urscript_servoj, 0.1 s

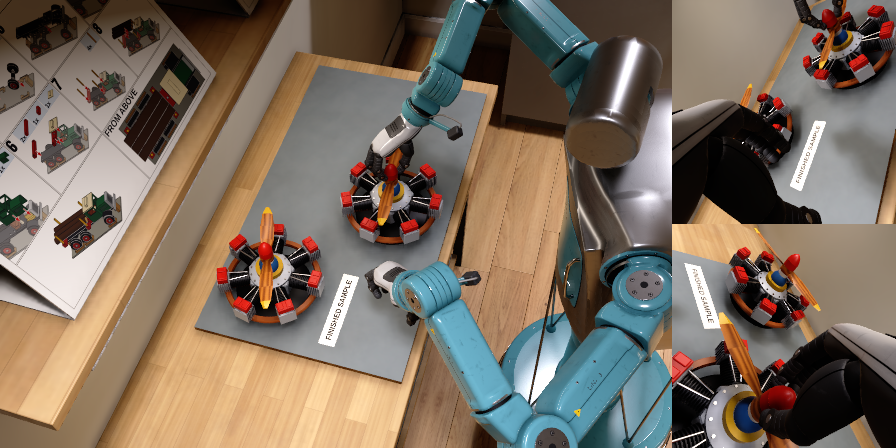R joints 136 46 -115 124 77 -59 64, 502 -143 165, -1 0 -100, 95 32 -1, 20, tips 15 30 124, 21 65 126, 4 65 125. L joints 89 54 -48 112 91 -85 4, 496 201 215, 0 1 -100, -62 78 1, 63, tips 15 -8 124, 21 -86 125, 4 -86 126. Torso joints 212. Base. Camera 491 908 1427, 8 -59 -81, -100 -3 -7
servoj([2.3807, 0.8106, -2.0007, 2.1589, 1.3439, -1.0221, 1.1153]) # right
rq_move(202) # right
set_thumb([0.015, 0.030, 0.124]) # right
set_index([0.021, 0.065, 0.126]) # right
set_middle([0.004, 0.065, 0.125]) # right
servoj([1.5509, 0.9429, -0.8328, 1.9619, 1.5956, -1.4893, 0.0774]) # left
rq_move(88) # left
set_thumb([0.015, -0.008, 0.124]) # left
set_index([0.021, -0.086, 0.125]) # left
set_middle([0.004, -0.086, 0.126]) # left
set_torso([0.212])
set_base([0.000, 0.000, 0.0000])

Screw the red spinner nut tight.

servoj([2.4056, 0.6505, -2.0043, 2.1645, 1.2979, -1.2908, 1.6609]) # right
rq_move(242) # right
set_thumb([0.017, 0.042, 0.120]) # right
set_index([0.020, 0.055, 0.123]) # right
set_middle([0.004, 0.060, 0.124]) # right
servoj([1.5499, 0.9442, -0.8324, 1.9634, 1.5957, -1.4884, 0.0776]) # left
set_thumb([0.015, -0.007, 0.124]) # left
set_index([0.021, -0.085, 0.125]) # left
set_base([0.000, 0.000, 0.0003])
